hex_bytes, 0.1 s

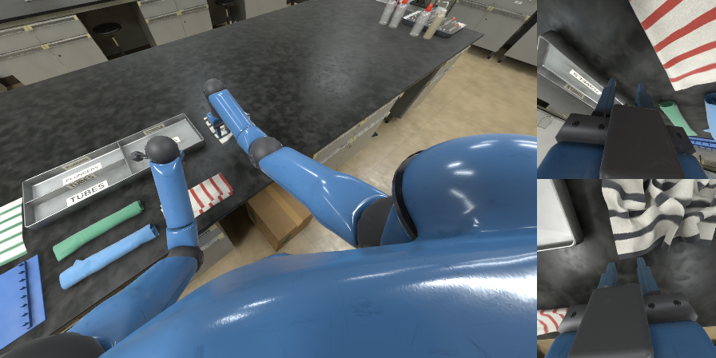R -208 599 613, -9 99 11, 77 0 64, 37. L -350 566 376, -32 90 30, -22 24 -95, 37. Base. Head -21 59. Camera 1451, 0 86 52, 100 0 0

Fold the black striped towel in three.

8047EC8557EE81B7FD9A38008008008008008009AD800800800800800
